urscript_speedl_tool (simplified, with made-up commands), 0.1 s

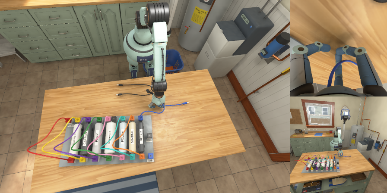R 135 917 377, 9 99 -8, 92 -5 38, 12, tips 0 -31 133, 5 -2 134, -5 3 136. Base. Camera 937, 4 90 44, 100 -4 0

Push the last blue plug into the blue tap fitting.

speedl(in_tool([0.000, 0.000, 0.000, 0.00, 0.00, 0.00]), a=5)
rq_move(235)
set_thumb([0.000, 0.014, -0.003])
set_index([-0.012, -0.013, -0.013])
set_middle([0.016, -0.007, -0.013])
set_base([0.000, 0.000, 0.00])
